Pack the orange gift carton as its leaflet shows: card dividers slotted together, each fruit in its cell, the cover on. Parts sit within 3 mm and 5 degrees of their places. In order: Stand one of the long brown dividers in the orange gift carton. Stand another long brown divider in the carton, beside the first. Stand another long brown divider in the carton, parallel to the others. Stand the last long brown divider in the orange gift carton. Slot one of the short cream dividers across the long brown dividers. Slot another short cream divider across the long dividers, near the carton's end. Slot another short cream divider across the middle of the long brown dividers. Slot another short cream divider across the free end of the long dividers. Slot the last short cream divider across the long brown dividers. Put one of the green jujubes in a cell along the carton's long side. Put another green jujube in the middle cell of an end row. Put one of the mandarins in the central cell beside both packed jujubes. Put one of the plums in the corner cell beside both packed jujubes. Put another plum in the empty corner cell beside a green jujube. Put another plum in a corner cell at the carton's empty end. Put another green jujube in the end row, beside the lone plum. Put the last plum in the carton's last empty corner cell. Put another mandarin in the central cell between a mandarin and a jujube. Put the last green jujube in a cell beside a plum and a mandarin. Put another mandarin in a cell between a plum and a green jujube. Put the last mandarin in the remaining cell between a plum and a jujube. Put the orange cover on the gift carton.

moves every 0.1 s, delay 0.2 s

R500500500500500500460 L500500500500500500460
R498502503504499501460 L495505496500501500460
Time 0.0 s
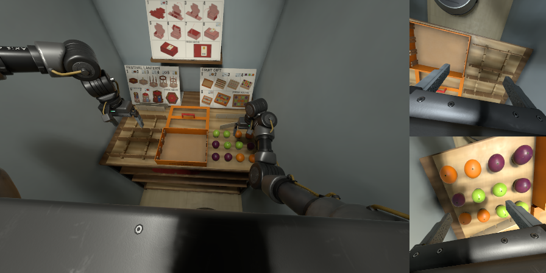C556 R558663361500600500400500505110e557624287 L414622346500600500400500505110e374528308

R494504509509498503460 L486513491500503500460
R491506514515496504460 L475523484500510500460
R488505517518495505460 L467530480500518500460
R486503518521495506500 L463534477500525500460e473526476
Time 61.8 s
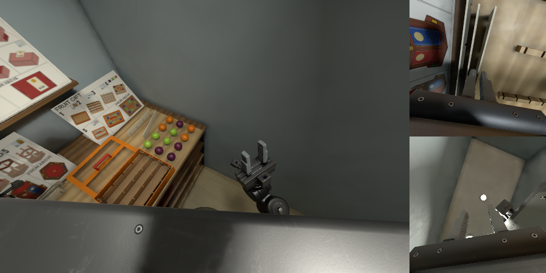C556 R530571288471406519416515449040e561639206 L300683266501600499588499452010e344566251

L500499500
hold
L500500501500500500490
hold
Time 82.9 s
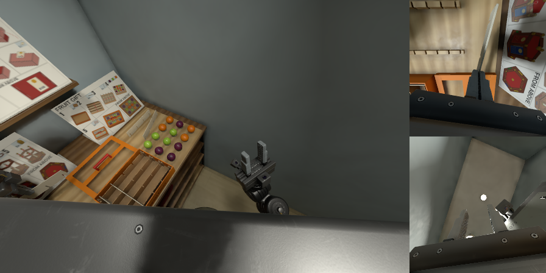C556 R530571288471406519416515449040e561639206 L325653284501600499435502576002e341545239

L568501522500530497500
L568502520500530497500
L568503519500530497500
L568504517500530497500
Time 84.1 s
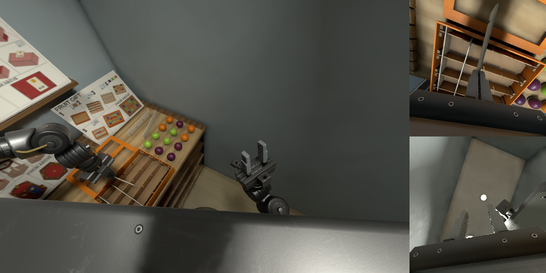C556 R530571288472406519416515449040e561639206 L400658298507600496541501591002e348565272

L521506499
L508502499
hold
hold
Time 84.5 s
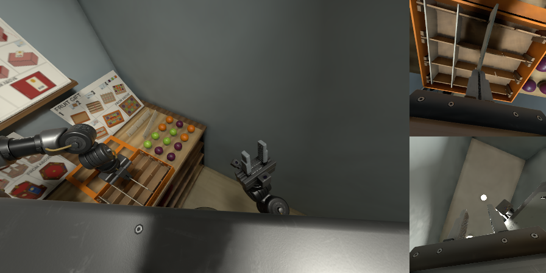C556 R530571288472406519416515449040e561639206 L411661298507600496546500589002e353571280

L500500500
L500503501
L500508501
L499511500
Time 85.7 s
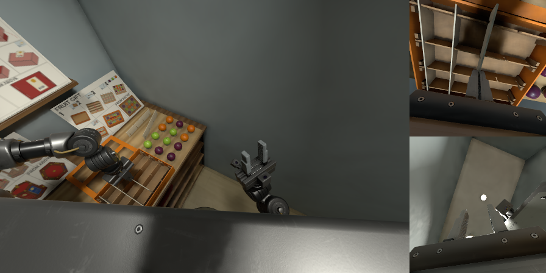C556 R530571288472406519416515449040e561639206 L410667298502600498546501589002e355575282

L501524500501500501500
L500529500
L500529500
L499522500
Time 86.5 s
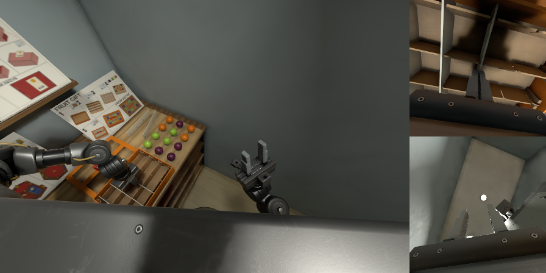C556 R530571288471406519416515449040e561639206 L411682298501600500546500589002e358583281

L500500500500500500500
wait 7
L500500500500500500510
L500500500500500500508
hold
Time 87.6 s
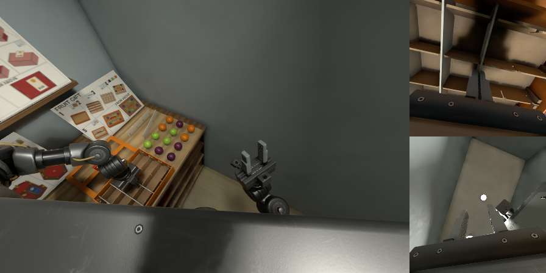C556 R530571288471406519416515449040e561639206 L410682298501600500546500589002e358583281

hold
hold
L500491500
L501479500500500501500
L495468508500503501500
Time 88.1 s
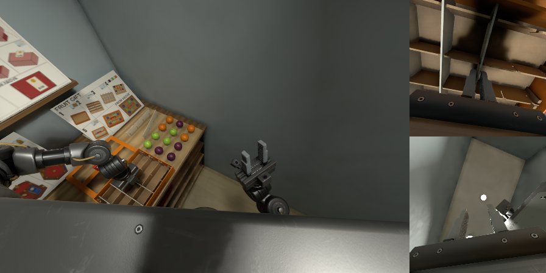C556 R530571288471406519416515449040e561639206 L410681298501600500546500589010e358582281

L483465520500509500500
L470472535500517500500
L461484544500524500500
L457494550500528500500
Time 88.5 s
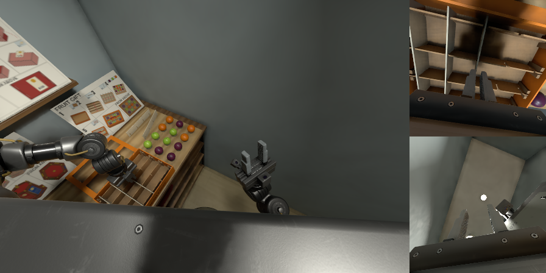C556 R530571288472406519416515449040e560639206 L406670303500600500553500585010e354574281

L456499551500529500500
L457500552500530500500
L457500551500530500500
L457500551500530500500
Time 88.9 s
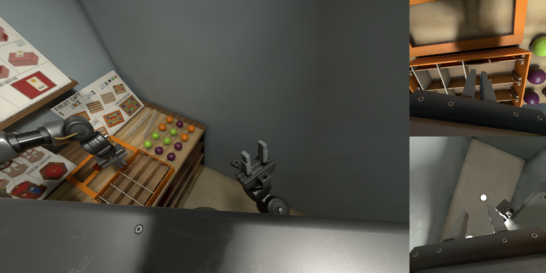C556 R530571288471406519416515449040e561639206 L390667321501600499580500560010e355570282

L456500551501530501500e515496526
L457501550501529501500e520497532
L457503550501527501500
L464506543500520500500
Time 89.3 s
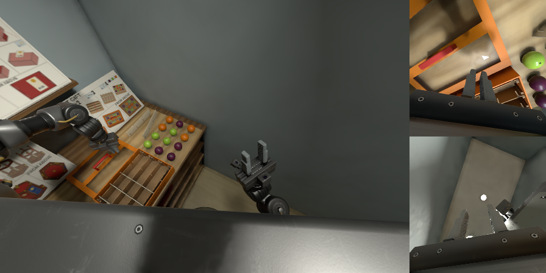C556 R530571288471406519416515449040e561639206 L374667341501600499597500525010e360569292

L473510532501512501500
L484510519501505501500
hold
hold
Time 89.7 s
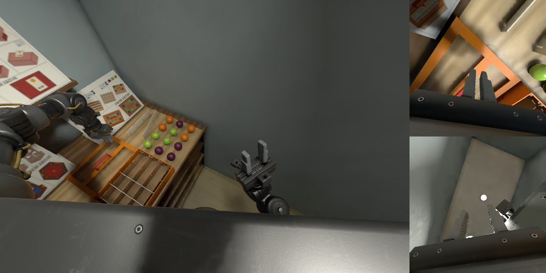C556 R530570288471406519416515449040e561639206 L361670356501600499600499501010e371572304

hold
L500501500
hold
hold
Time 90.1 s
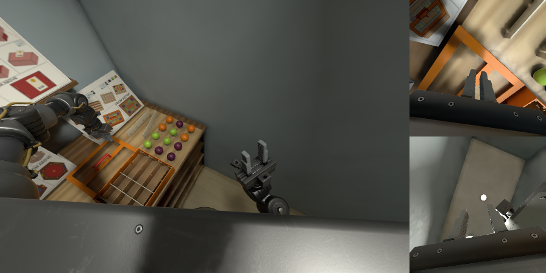C556 R530570288471406519416515449040e561639206 L360671357500600500600500501010e372572305

B500500499
B497500492
B492500479
L502499500 B487500465
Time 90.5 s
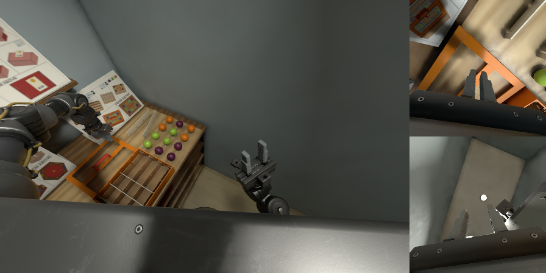C556 R530571288471406519416515449040e561639206 L359671357500600500600500501010e373572305

B482501452
R502500498 L502498500500501500500 B477501440
R502500498 L502498501 B474502432
L501499500 B472502426
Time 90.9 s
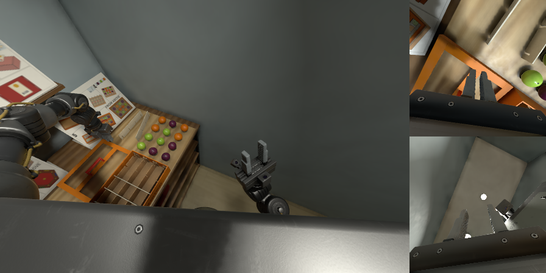C556 R530571288471406519416515449040e561639203 L360671357500600500600500501010e375572306

B471502423
B470502422
L500500500 B471502424
B473502429
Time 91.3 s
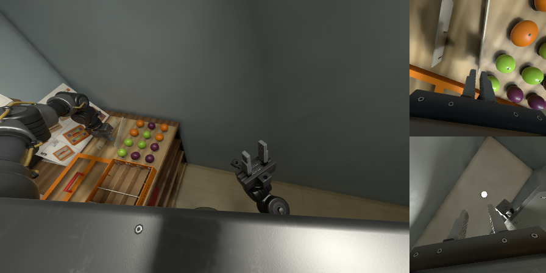C556 R530571288471406519416515449040e560639202 L360671357500600500600500500010e375572307

B476502436
B480501446
L499501500 B484501459
L498501499 B489501472
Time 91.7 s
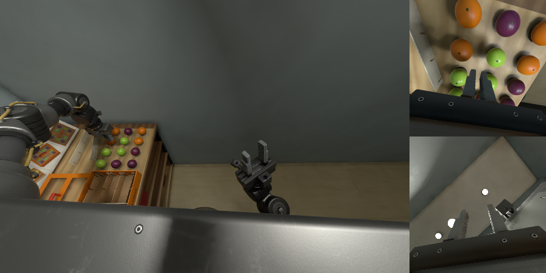C556 R530571288471406519416515449040e560639204 L360671358500600500600500500010e374572307

B494500486
R499500501 L497500499 B503500500
B514500511
R499500503 B526501522
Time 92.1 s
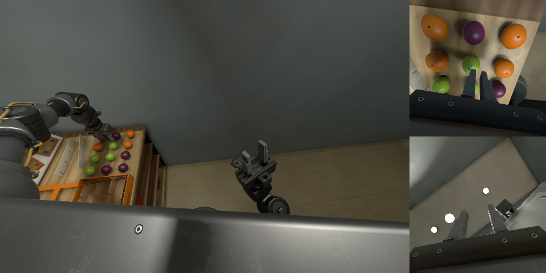C556 R530571288471406519416515449040e561639207 L360671357500600500600500500010e372572306

L500502503 B538501532
R499501505 L499502502 B549502541
L499502501500499500500 B558503548
B563503555
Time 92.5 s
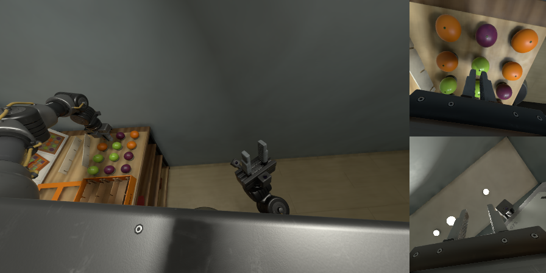C556 R530570288472406519416515449040e560639207 L359670357500600500600500500010e372572306

B567503557
B567504558
B566504558
B562503553
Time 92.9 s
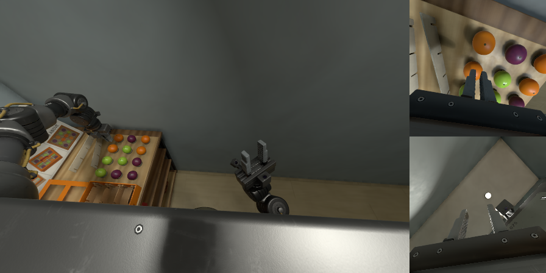C556 R530571288472406519416515449040e561639211 L359671357500600500600500501010e370572305

B556503547
B547502541
R500499497 B537502532
L501498498 B525501520
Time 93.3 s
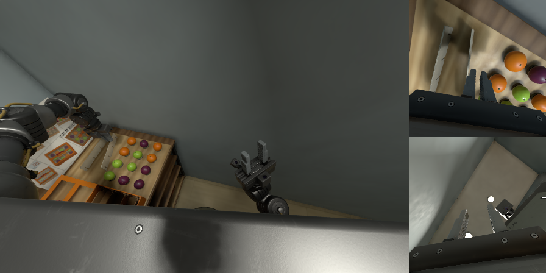C556 R530571288471406519416515449040e561639205 L359671356500600500600500501010e372572303

L501498498 B511501510
L503498499500501500500
R502499495 L502497498
hold
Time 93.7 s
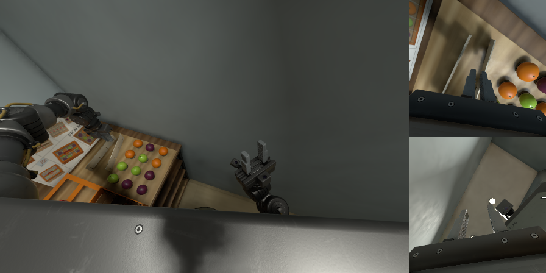C556 R530571288471406519416515449040e561639205 L360671357500600499600500501010e372572304

hold
hold
hold
hold
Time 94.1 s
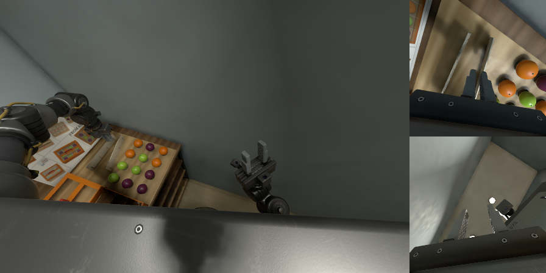C556 R530570288471406519416515449040e561639206 L360671357500600499600500500010e373572305

hold
hold
hold
L505505490 B500500500
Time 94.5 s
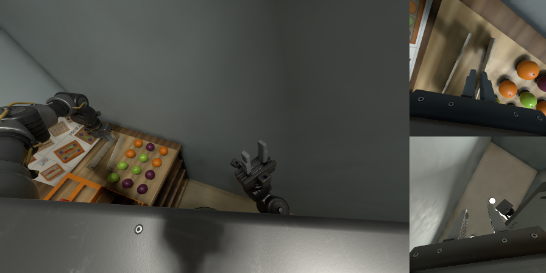C556 R530570288471406519416515449040e561639206 L359671357500600500600500500010e372572305

L510511480
L512516472
L512520475500501500500
L508523484
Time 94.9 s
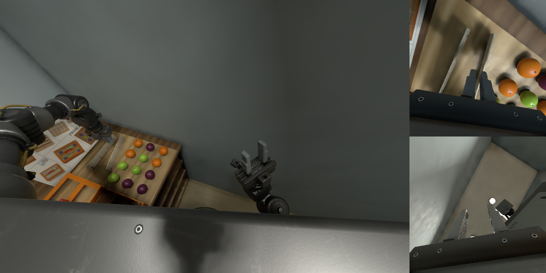C556 R530571288471406519416515449040e561639206 L362673352500600499600500500010e367573299

L504523494
L501515500
hold
L500500499
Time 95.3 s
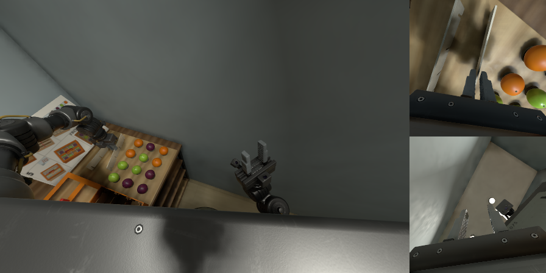C556 R530570288471406519416515449040e561639206 L365682347500600499600500499010e367577298

hold
hold
hold
L500500501500500500490
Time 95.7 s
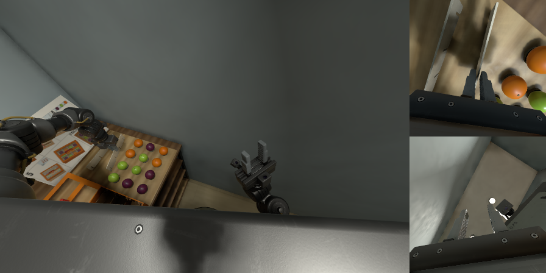C556 R530570288471406519416515449040e561639206 L365682347500600499600500499010e367578298

hold
hold
hold
L500497500
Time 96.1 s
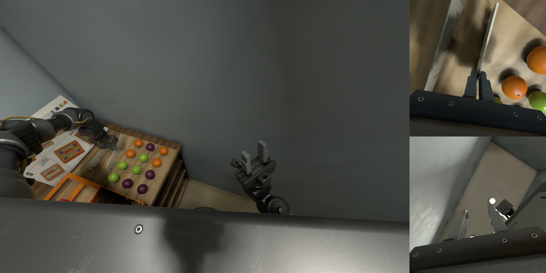C556 R530570288471406519416515449040e561639206 L365682347500600499600500499002e367578297

L500486500
L501471499
L503454496500499500500
L506446488500496500500
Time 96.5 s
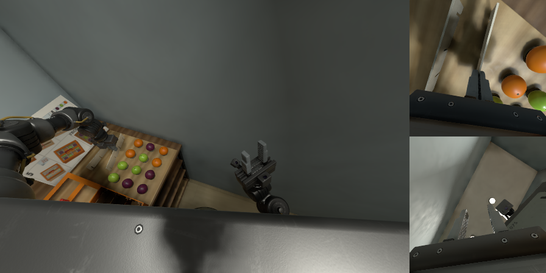C556 R530570288471406519416515449040e561639206 L365679347500600500600500499002e365574296

L513454472499488499500
L520471456499479498500
L524487447498472498500
L525495446498469498500
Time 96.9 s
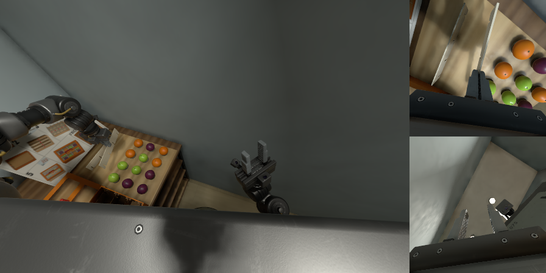C556 R530571288472406519416515449040e561639206 L368662340500600500600500509002e355565285

L525500446498469498500
L526500447498469498500
L526500446498468498500
L526500447498468498500
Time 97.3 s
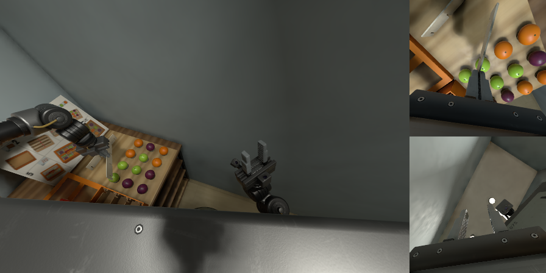C556 R530570288471406519416515449040e561639206 L377659320502600499588498547002e348563272

L525501446497468498500
L525500448497470498500
L525500447497471498500
L525501448497473498500
